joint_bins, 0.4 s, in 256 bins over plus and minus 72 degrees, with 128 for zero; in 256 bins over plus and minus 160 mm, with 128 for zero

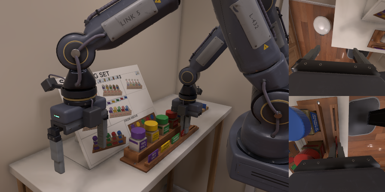R joints -68 62 -40 110 36 35 102, 351 32 41, 0 0 -100, -100 5 0, 5. L joints 8 27 -42 87 4 57 -46, 398 515 157, 0 0 -100, 0 -100 0, 110. Torso joints 576. Base. Camera 59 808 427, 51 -81 -29, -84 -54 3

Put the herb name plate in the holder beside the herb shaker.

126 125 125 130 126 130 128 32 128 128 128 128 128 128 128 255 128 128 128 128
